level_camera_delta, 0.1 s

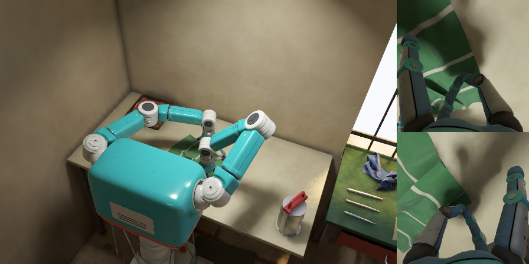R 39 1422 1110, 1 100 0, -41 1 -91, 0, tips 0 -4 123, 89 0 114, 0 6 123, -89 0 114. L 51 1422 1289, 0 100 -1, 42 0 91, 0, tips 0 3 123, 89 0 114, 0 -7 123, -89 0 114. Base. Camera 1460, 0 71 71, 100 0 0

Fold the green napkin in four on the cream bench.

R500506499t500504498i499500501m500494497r501500501 L500506501t500496498i498500501m500506497r502500501 B500500500
